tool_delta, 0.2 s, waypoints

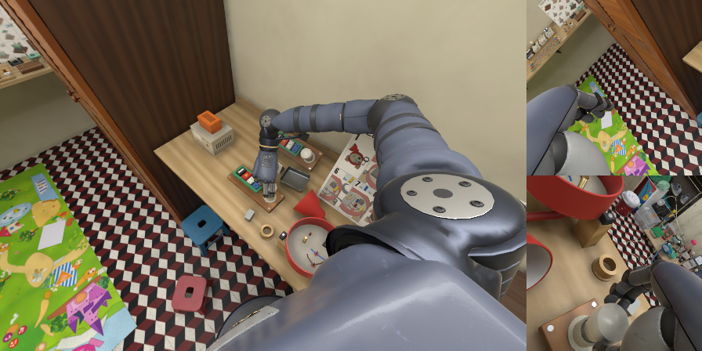R 24 607 398, 1 100 0, -17 0 -99, 38, tips 15 20 124, 24 73 125, 7 73 125, -10 43 56, -22 42 51. L -399 183 157, 0 100 0, 59 0 -81, 96, tips 15 12 123, 21 -106 124, 4 -106 125, -13 -107 122, -28 -104 102. Base. Head -36 54. Camera 697, 0 81 59, 100 0 0

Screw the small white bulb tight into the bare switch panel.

R501501501499499608486t502516497i499491498m499493498r500499500l501499501 L500500500500500500500 B500500500
